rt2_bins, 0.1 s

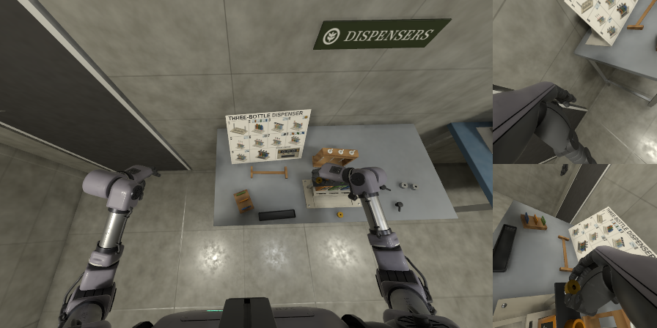R 417 -353 162, 0 0 -100, 56 83 0, 22, tips 15 28 124, 22 65 125, 5 65 125, -12 43 56, -28 40 51. L 394 404 240, -22 22 -95, -92 26 28, 96, tips 15 12 123, 26 -105 124, 5 -106 125, -16 -106 122, -40 -102 103. Base. Camera 216 -2 917, 36 -1 -93, -3 -100 0

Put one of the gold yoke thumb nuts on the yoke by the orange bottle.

0 128 128 126 128 128 128 236 128 128 128 128 128 128 128 128 128 128 128 128 128 128 128 128 128 128 128 128 128 0 128 128 128 128 128 128 128 128 128 128 128 128 128 128 128 128 128 128
